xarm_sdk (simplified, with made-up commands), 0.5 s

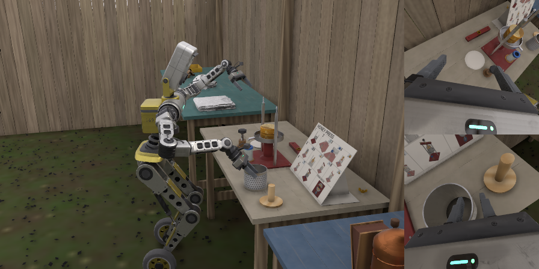R 509 -411 99, 71 -11 -70, -15 -99 0, 36. L 479 403 350, 62 -43 -66, -57 -82 0, 110. Base. Camera 413 -2215 946, -8 94 -33, 100 8 -3
right.set_servo_cartesian([508.5, -410.5, 98.9, 179.7, -45.9, -8.2])
right.set_gripper_position(279)
left.set_servo_cartesian([479.0, 402.9, 349.8, 180.0, -48.8, -34.5])
left.set_gripper_position(850)
base.move(0.0, 0.0, 0.0)

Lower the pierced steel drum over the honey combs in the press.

right.set_servo_cartesian([507.8, -410.9, 92.0, 179.6, -45.9, -8.2])
right.set_gripper_position(1)
